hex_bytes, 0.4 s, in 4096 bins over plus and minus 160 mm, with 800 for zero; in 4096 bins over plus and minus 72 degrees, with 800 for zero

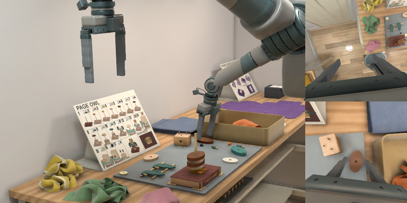R 231 634 2226, -15 98 15, 70 0 72, 74. L -137 197 1330, 0 100 0, 55 0 83, 128. Base. Camera 680, -1 20 98, 100 3 0

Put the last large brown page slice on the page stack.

7DD7FE89C8008008006C2800800800800800800000800800800
